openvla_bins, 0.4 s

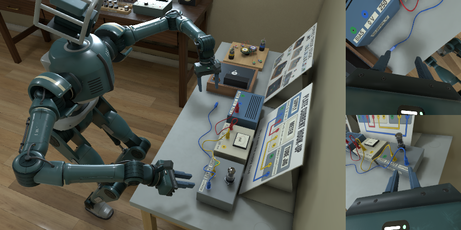R 56 226 1002, 85 22 48, 23 66 -72, 26. L 163 -128 1339, 12 83 54, -98 19 -8, 66. Base. Camera 964, -2 -72 -69

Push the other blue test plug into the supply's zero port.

84 95 121 109 71 168 60 139 142 134 186 175 157 152 128 128 128
